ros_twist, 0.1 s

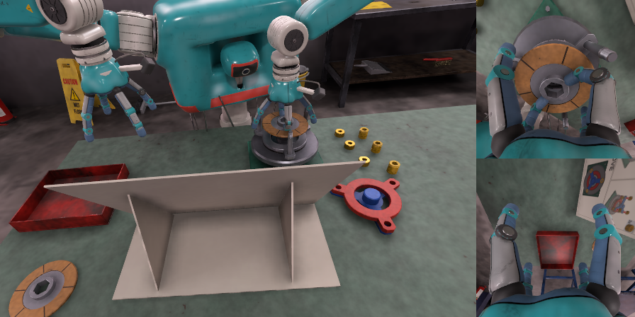R 326 -339 224, -1 0 -100, 47 -88 -1, 126, tips 0 -73 123, 72 0 123, 0 72 123, -72 0 123. L 344 32 117, 0 0 -100, 95 -30 0, 37, tips 0 25 111, 76 0 121, 0 -25 111, -78 0 121. Base. Camera 854 -246 490, -74 21 -64, 34 94 -9

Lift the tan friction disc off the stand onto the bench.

right_twist: {linear: {x: 0.000, y: 0.000, z: 0.000}, angular: {x: 0.00, y: 0.00, z: 0.00}}
right_gripper: {position: 0.126}
right_thumb: {thumb_x: 0.000, thumb_y: 0.000, thumb_z: 0.000}
right_index: {index_x: 0.000, index_y: 0.000, index_z: 0.000}
right_middle: {middle_x: 0.000, middle_y: 0.000, middle_z: 0.000}
right_ring: {ring_x: 0.000, ring_y: 0.000, ring_z: 0.000}
left_twist: {linear: {x: 0.003, y: 0.002, z: 0.114}, angular: {x: 0.00, y: 0.00, z: 0.00}}
left_gripper: {position: 0.022}
left_thumb: {thumb_x: 0.000, thumb_y: 0.000, thumb_z: 0.000}
left_index: {index_x: 0.000, index_y: 0.000, index_z: 0.000}
left_middle: {middle_x: 0.000, middle_y: 0.018, middle_z: -0.009}
left_ring: {ring_x: 0.000, ring_y: 0.000, ring_z: 0.000}
cmd_vel: {linear: {x: 0.000, y: 0.000}, angular: {z: 0.00}}
